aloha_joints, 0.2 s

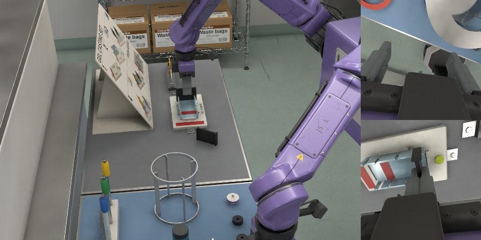R joints 135 17 -40 102 41 -43 -41, 385 -545 62, 0 0 -100, -22 -98 0, 5. L joints 147 -2 -24 91 36 -71 -9, 521 387 226, 0 0 -100, 0 -100 0, 94. Torso joints 691. Base. Camera 851 1001 1046, -23 -79 -56, -95 30 -4
[2.570, -0.028, -0.424, 1.588, 0.626, -1.235, -0.154, 1.00, 2.356, 0.298, -0.704, 1.778, 0.708, -0.752, -0.711, 0.05, 0.691, 0.000, 0.000, 0.000]

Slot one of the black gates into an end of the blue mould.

[2.571, -0.027, -0.424, 1.589, 0.626, -1.234, -0.154, 1.00, 2.343, 0.310, -0.695, 1.775, 0.706, -0.733, -0.721, 0.00, 0.691, 0.000, 0.000, 0.000]
